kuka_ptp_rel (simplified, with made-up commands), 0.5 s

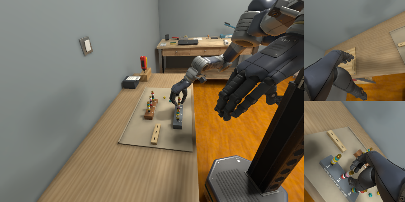R joints 80 38 -101 114 18 -71 35, 446 -216 921, 0 0 -100, 100 0 0, 20, tips 15 29 124, 24 64 125, 6 64 126, -10 40 66, -22 39 60. L joints -49 96 61 116 -74 -98 -63, 443 229 1207, 0 0 -100, -100 0 0, 96, tips 15 12 123, 21 -106 124, 4 -106 125, -13 -107 122, -28 -104 102. Torso joints 662. Base. Camera 669 457 1402, -9 -83 -55, -98 15 -8

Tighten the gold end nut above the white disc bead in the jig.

R: PTP_REL {A1 0.08, A2 0.01, A3 -0.03, A4 0.00, A5 0.03, A6 0.05, A7 -0.04}
R: GRIP(8.3)
R: SET_thumb({thumb_x 0.5, thumb_y 4.5, thumb_z 0.0})
R: SET_index({index_x 0.0, index_y -7.8, index_z 0.1})
R: SET_middle({middle_x 0.0, middle_y -8.2, middle_z 0.1})
L: PTP_REL {A1 -0.07, A2 -0.02, A3 -0.04, A4 0.02, A5 -0.02, A6 0.00, A7 0.05}
